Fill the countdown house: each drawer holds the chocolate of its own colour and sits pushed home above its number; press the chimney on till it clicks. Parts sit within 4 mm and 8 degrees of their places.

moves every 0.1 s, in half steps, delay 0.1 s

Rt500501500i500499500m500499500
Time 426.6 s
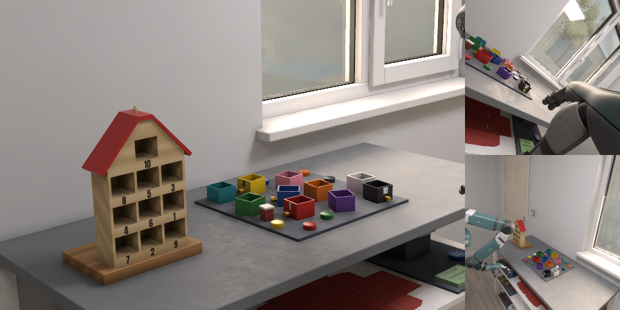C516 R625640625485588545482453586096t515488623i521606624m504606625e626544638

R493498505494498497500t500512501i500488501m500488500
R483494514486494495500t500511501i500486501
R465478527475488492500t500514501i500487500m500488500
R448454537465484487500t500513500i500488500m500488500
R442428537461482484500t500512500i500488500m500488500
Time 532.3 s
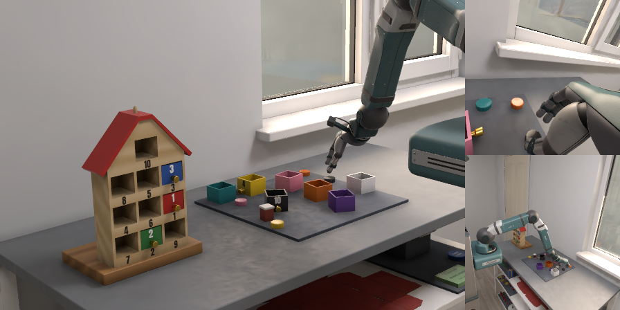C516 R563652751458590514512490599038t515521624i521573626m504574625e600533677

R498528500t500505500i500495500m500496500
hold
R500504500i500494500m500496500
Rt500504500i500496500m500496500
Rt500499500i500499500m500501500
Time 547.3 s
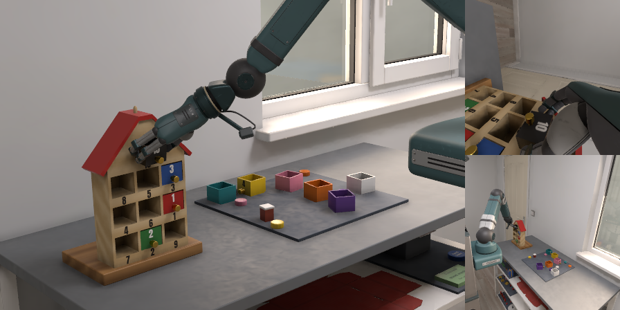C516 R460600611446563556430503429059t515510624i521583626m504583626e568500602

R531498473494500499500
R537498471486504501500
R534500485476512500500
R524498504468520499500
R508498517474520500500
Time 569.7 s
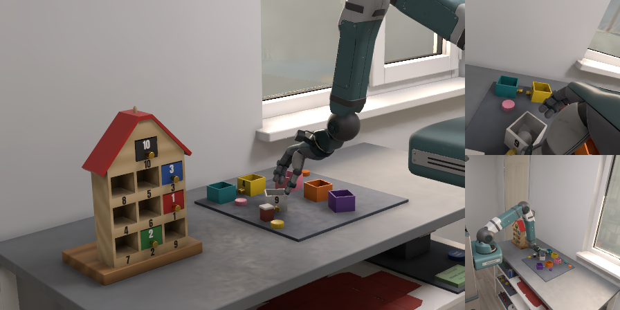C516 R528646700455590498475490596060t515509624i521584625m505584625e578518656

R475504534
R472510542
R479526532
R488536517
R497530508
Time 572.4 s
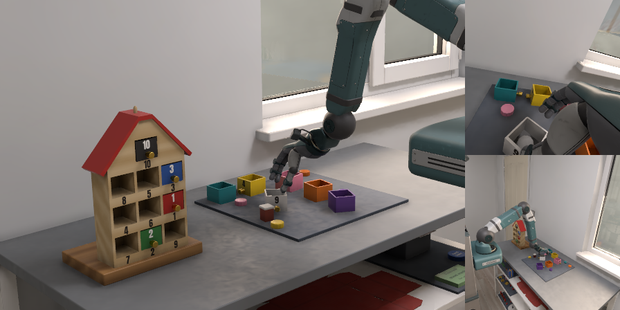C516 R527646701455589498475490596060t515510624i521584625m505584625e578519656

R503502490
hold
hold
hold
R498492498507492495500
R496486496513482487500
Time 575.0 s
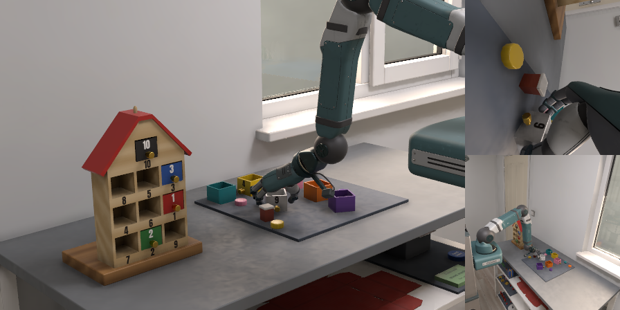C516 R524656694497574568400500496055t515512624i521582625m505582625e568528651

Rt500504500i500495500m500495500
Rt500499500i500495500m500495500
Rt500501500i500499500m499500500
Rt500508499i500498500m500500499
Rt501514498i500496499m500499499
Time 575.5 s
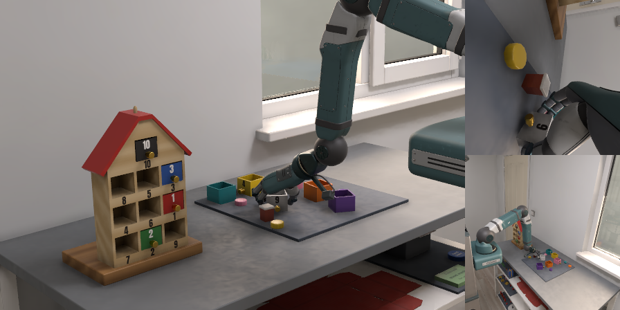C516 R524656694497574568400500496050t515514624i521578625m504578625e567528651

Rt501514498i500493499m500496499
Rt501513498i500491499m500494499
hold
hold
R500486498
R499472494500498500500
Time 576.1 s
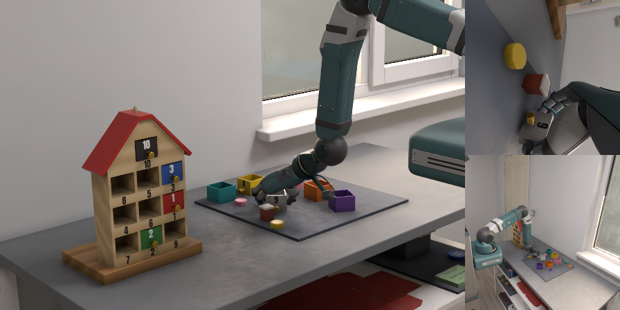C516 R524656694497574568400500496047t516516624i521578625m504578625e568528651

R490456477500494500500
R482444460500490500500
R472442437500486500500
R464444418500482500500
R459450408500478500500
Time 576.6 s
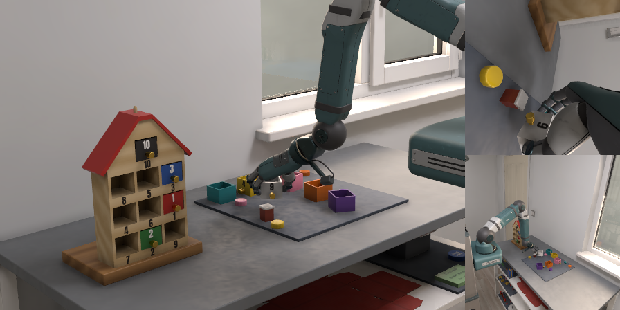C516 R519644686493573567401500489047t516516624i521578625m504578625e569517644

R457458403500478500500
R455466399500476500500
R452474395500476500500
R452486393500476500500
R452496393500476500500
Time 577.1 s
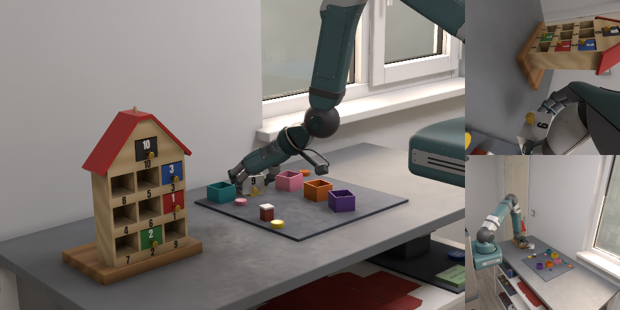C516 R506633657477573564406500466047t516516624i521578625m504578625e567507625

R452508393500476500500
R452520395500476500500
R454530395500476500500
R454536397500478500500t500513499
R451540401500478500500
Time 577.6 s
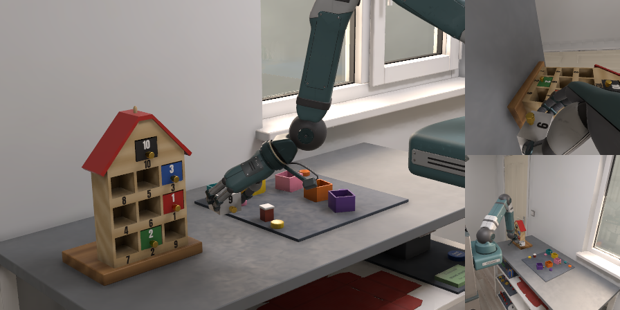C516 R493637629464573558416501446047t516516624i521578625m504578625e559512611

R448542409500480500500
R446536433498486502500
R447528461498492502500
R461516486
R476504502500500500500
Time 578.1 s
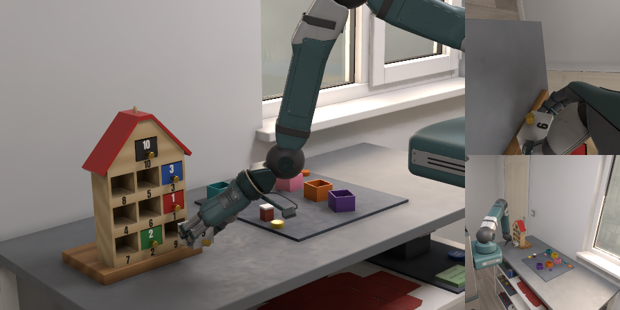C516 R479647613456573553423500436047t515515624i521578625m504578625e552523604

R489500505
hold
hold
R500498500
R498498504
R495498508502500500500
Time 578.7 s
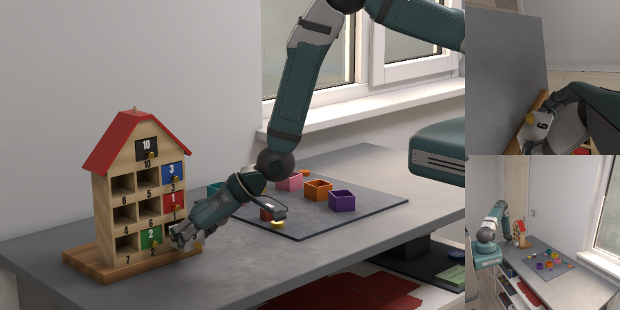C516 R476647613457573553423501436047t515515624i521578625m504578625e552523605

R493500509
R493500509
R493500509
R493500509500502502500
R493500509
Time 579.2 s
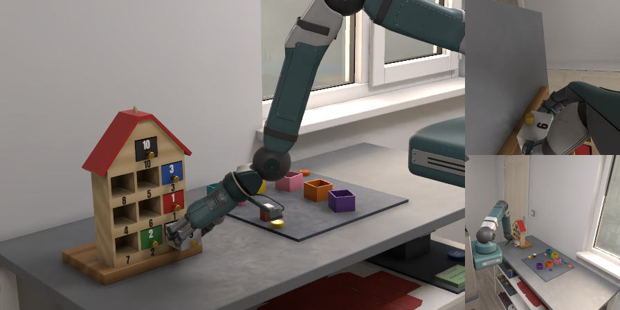C516 R474647616457572554423501437047t515515624i521578625m504578625e551524606

R493500509
R493500509502500500500
R493500507
R493498507500502500500
R491498509
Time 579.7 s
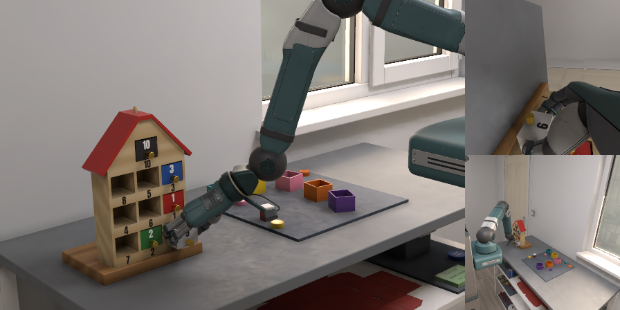C516 R472647618457572555422501438047t515515624i521578625m504578625e551525607

R491500509
R493500509
R493500509
R493500509502500500500
R493498507
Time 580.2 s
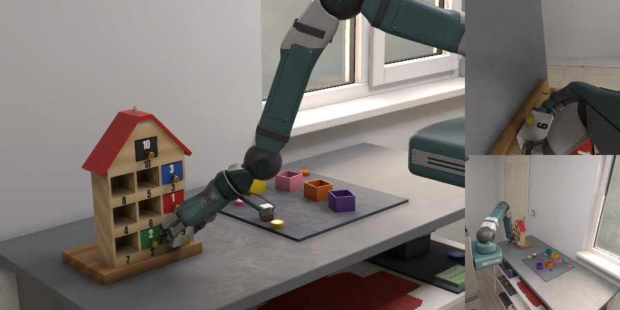C516 R470647621458571556421502438047t515515624i521577625m504578625e551526608

hold
R500500502
hold
hold
R502500500502498504500
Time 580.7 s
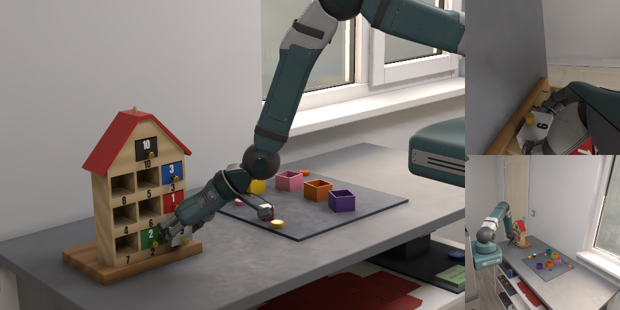C516 R470647621458571556421502438047t515515625i521577625m504578625e551526608

R504502498505496507500
R506504499507496507500
R506504499507496507500t499510499i500494500m500497500
R504502500506496505500t500504500i500498500m500499500
Rt500499500i500501500m500501500
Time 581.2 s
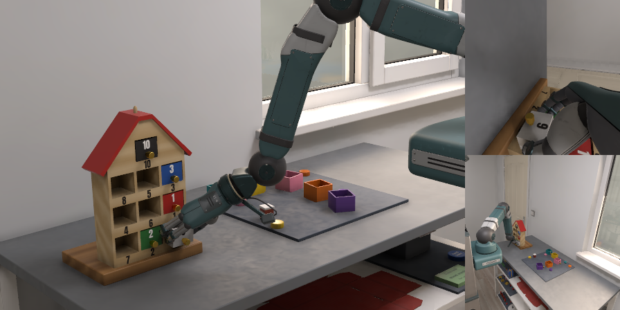C516 R471647621452566558424501435048t515515625i521578626m504578625e550528608

R500500500t500497500i500503500m500503500
Rt500495500i500505500m500505500
hold
hold
Rt500499500
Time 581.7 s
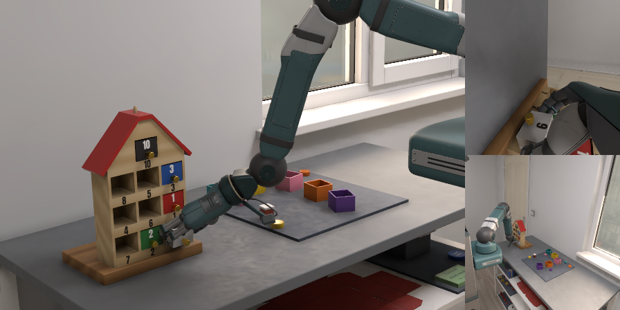C516 R470647621452565558424501435059t515510625i521583626m504583625e550528608

R502500498
R511500489500498500500t500501500
R520500478
R531498471494500501500
R539498470486504501500
R534500485476514502500
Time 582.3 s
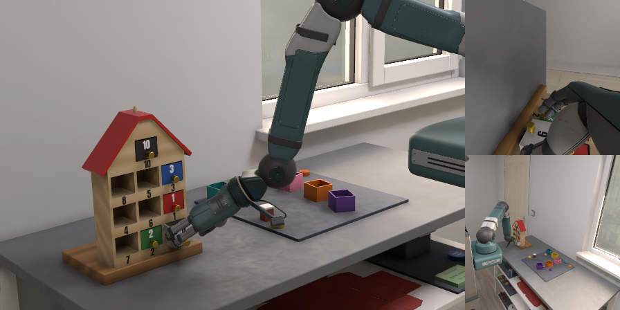C516 R476647616451567556424498435058t515510625i521583626m504583625e550527606

R524500504468522503500
R508500517474520502500
R496500520486514501500
R490500517494508499500
R488500517498504500500
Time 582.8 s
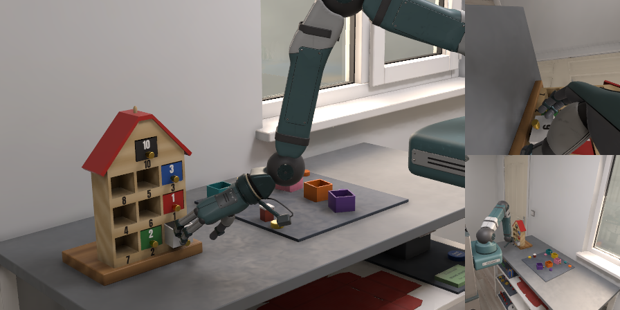C516 R479648618458577548415485449058t515510625i521583626m504583625e551525608

R482500522500504500500
R475500530500504500500
R479500526500504500500
R486498517
R493498507
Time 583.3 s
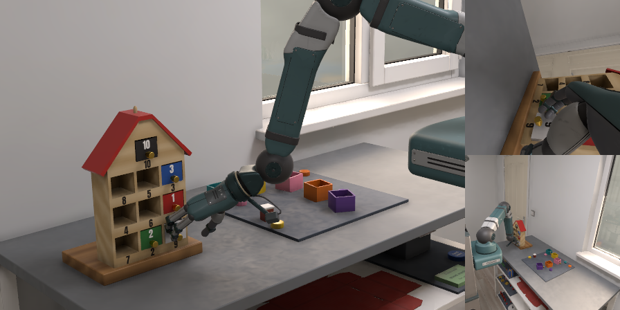C516 R474648624460577549414485452058t515510625i521583626m504583625e551527611

hold
hold
R517500494502498498500t500511500i500488500m500488500
R535496487507494495500
R560490500517488486500t500511500i500488500m500488500
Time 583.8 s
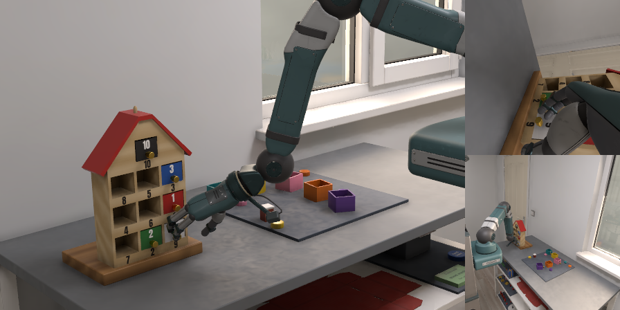C516 R477647622460577550414488450042t515518625i521574626m504574626e551525610

R582486522529482475500t500511500m500492500
R592484545533480469500t500509500i500494500
R595482561533480465500t500505500i500494500m500495500
R592482569532478461500t500502499i500497499m500498499
R590482573530478461500t501506498i500495499m500496499
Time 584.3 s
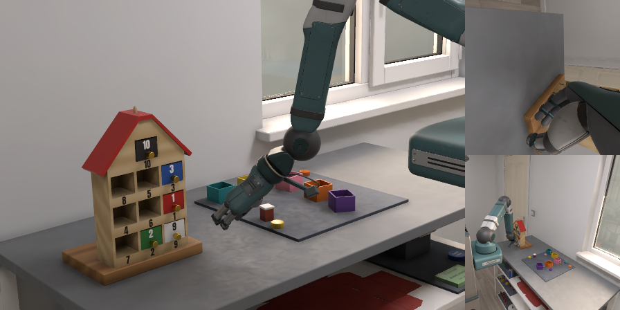C516 R501643634470570565427527437022t515528625i521565625m504565625e560511615

R591484577528476460500t500501500i500499500m500499500
R593488581524476460500
R593490581518476460500
R593492581514476459500
R595494583510476459500
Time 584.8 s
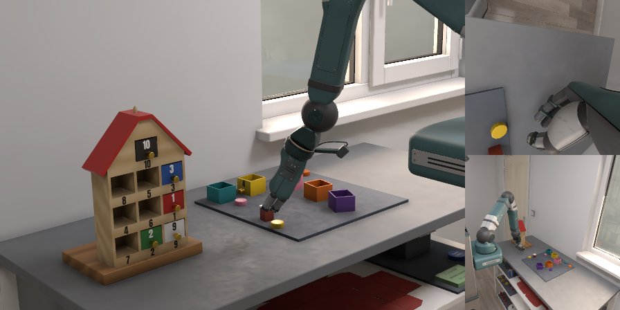C516 R526639654478565573460562433019t515529625i521564625m504564625e571502625

R596498585506478460500
R598500588502478462500
R598504586495478463500
R596506585491478467500
R595508583487478471500
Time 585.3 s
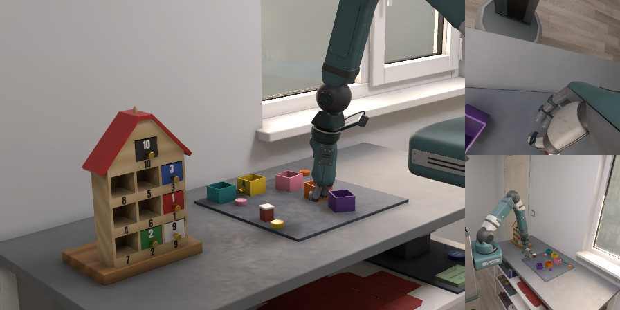C516 R551640675485572568498569427019t515529625i521564625m504564625e582500639

R582510572486482477500
R565512556486488483500
R541514536491492489500
R520516518494496495500
R507510507
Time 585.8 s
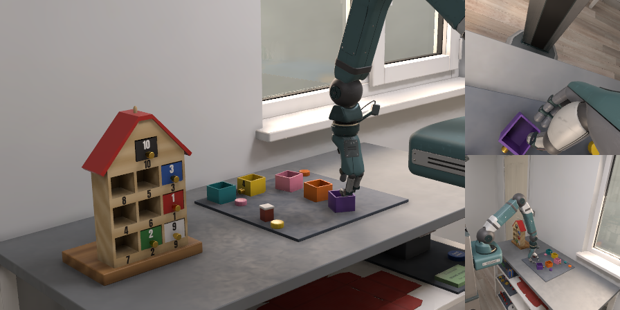C516 R566644687488580559516560422019t515529625i521564625m504564625e587504650

hold
hold
hold
R509498489
R520494480
R520490480
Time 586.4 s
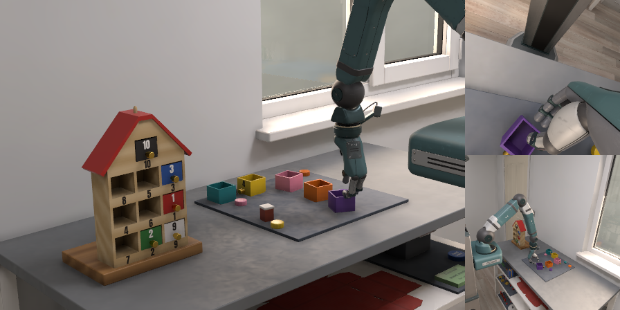C516 R568644685488580559516560422019t515529625i521564625m504564625e588503649

R511492487
R495506506
R480522524
R482538522
R489548513
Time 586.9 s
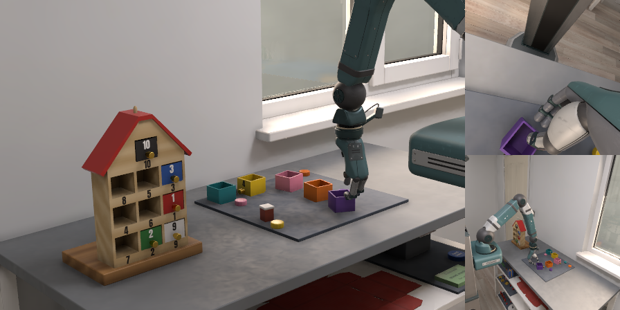C516 R567647687489580559516560421019t515529625i521564625m504564625e586507652

R495540506
R500524500
R500510498
hold
R500500500
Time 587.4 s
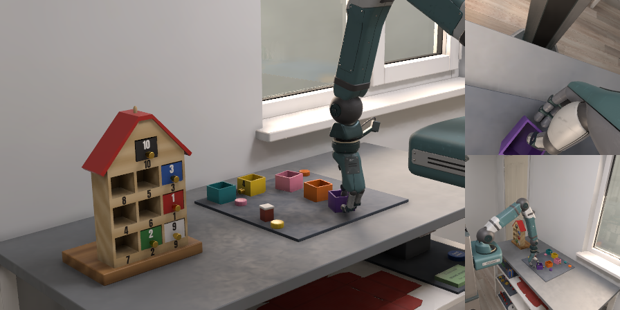C516 R566653687489580559516560422019t515529625i521564625m504564625e584512655

Rt500506500i500495500m500495500
hold
Rt500506500i500494500m500495500
Rt500506500i500494500m500495500
Rt500505500i500494500m500495500
Rt500501500i500499500m500495500
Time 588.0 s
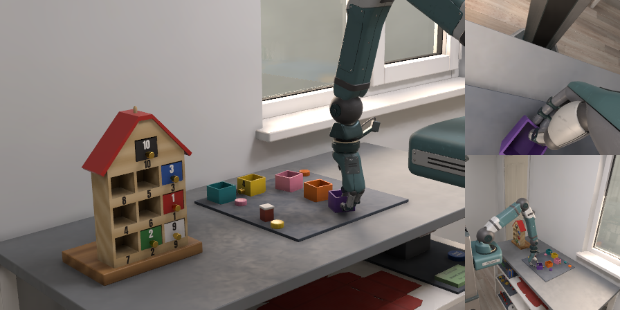C516 R566653687488580559516560422005t515536625i521557626m504557626e584512655

Rm500494499
Rt500505499i500497499m500500499
R500496500i500495499m500502500
R500482500i500496499
R500464500m500499500
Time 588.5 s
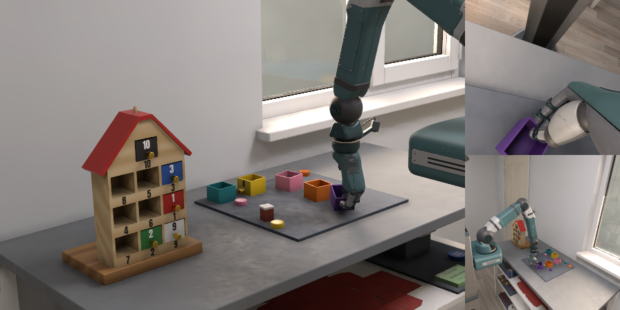C516 R566653687488580559516560422001t515539625i521555626m504555625e584511654

R502448500i500498499m500498499
R502440500
R500452500
R500470502
R500486502500502500500
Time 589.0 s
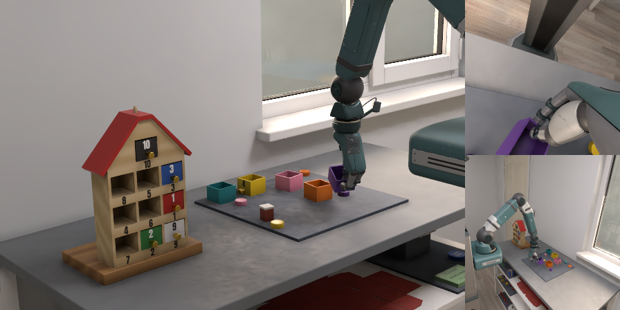C516 R566640687488580559516560422001t515539625i522554626m504555625e589501648

hold
hold
R494502499500512500500
R488502501500528500500
R482502502500548500500
